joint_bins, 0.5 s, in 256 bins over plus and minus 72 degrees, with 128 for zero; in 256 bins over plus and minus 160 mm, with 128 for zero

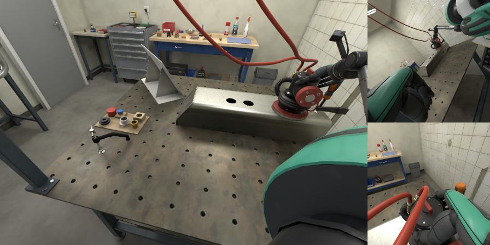R joints -12 55 62 84 41 -69 57, 334 -790 290, 64 2 -77, 5 -100 1, 77, tips 24 5 124, 21 97 124, 3 97 125, -13 94 122, -27 88 110. L joints 114 97 -101 105 -31 82 105, 346 319 337, 6 -42 -91, -9 90 -42, 0, tips 21 -44 80, 17 -47 124, 6 -44 75, -10 -40 66, -22 -38 60. Torso joints 346. Base. Head -32 38. Camera 89 -45 564, 65 -42 -64, -53 -85 2

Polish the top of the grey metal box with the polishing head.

128 127 127 130 128 128 129 164 128 128 128 128 128 128 128 128 128 128 128 128 128 128 128 128 128 128 128 128 128 128 0 128 128 128 128 128 128 128 128 128 128 128 128 128 128 128 128 128 128 128 128 128
